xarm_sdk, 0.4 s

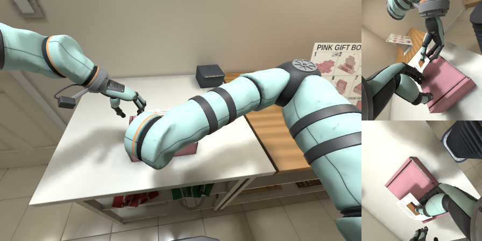R 461 -2 998, 98 3 -20, -20 0 -98, 0, tips 13 35 105, 17 44 106, 3 43 105. L 498 86 1006, 7 0 -100, -7 100 -1, 33, tips 13 -17 104, 18 -62 105, 4 -62 105. Base. Head -8 38. Camera 171 -11 1321, 66 -11 -74, -14 -99 3
right.set_servo_cartesian([460.5, -1.5, 998.4, -101.6, 0.5, -88.4])
right.set_gripper_position(0)
right.move_thumb(12.5, 34.9, 104.7)
right.move_index(17.2, 43.7, 105.6)
right.move_middle(3.0, 43.5, 105.5)
left.set_servo_cartesian([498.0, 86.2, 1005.6, -179.7, 3.9, -175.8])
left.set_gripper_position(343)
left.move_thumb(12.7, -16.9, 104.3)
left.move_index(17.8, -62.0, 105.3)
left.move_middle(3.7, -62.2, 105.0)
base.move(0.0, 0.0, 0.0)
head.move(-8.0, 37.7)

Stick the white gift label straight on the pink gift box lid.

right.set_servo_cartesian([461.0, 0.4, 980.7, -101.8, -2.9, -89.9])
right.move_thumb(13.9, 45.5, 100.8)
right.move_index(16.8, 37.0, 103.1)
right.move_middle(3.3, 39.7, 103.6)
left.set_servo_cartesian([500.6, 40.8, 997.7, -179.7, 3.9, -175.8])
left.set_gripper_position(348)
left.move_thumb(13.2, -16.3, 104.5)
left.move_index(17.7, -62.1, 105.7)
left.move_middle(3.7, -62.4, 105.0)
base.move(0.0, -0.1, 0.0)
